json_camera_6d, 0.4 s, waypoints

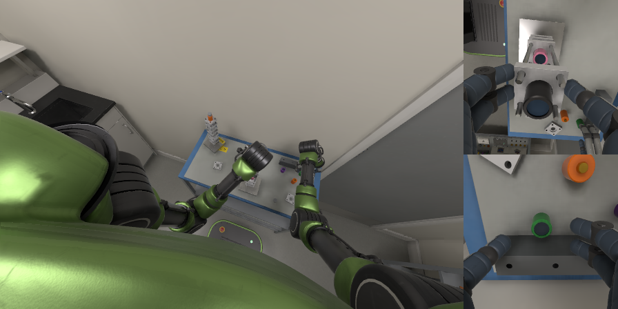R 428 96 903, 0 49 87, -97 -23 12, 58, tips 0 -39 145, 12 37 146, -12 36 146. L 104 58 713, 0 49 87, 35 -82 46, 46, tips 0 31 145, 12 -32 147, -12 -32 147. Base. Camera 910, 0 -49 -87
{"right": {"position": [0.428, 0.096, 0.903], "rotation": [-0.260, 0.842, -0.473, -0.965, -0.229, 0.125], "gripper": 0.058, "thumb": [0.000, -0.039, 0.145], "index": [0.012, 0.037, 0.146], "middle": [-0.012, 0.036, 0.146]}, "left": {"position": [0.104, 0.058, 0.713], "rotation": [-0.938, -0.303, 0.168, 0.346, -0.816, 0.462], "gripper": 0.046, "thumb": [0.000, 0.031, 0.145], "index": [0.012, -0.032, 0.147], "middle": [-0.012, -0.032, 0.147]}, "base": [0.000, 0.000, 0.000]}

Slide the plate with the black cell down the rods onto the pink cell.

{"right": {"position": [0.428, 0.096, 0.904], "rotation": [-0.260, 0.842, -0.473, -0.965, -0.228, 0.125], "gripper": 0.058, "thumb": [0.000, -0.039, 0.145], "index": [0.012, 0.037, 0.146], "middle": [-0.012, 0.037, 0.147]}, "left": {"position": [0.103, 0.073, 0.741], "rotation": [-0.931, -0.239, 0.277, 0.347, -0.819, 0.458], "gripper": 0.031, "thumb": [0.000, 0.022, 0.144], "index": [0.012, -0.024, 0.146], "middle": [-0.012, -0.025, 0.146]}, "base": [0.000, 0.000, 0.000]}
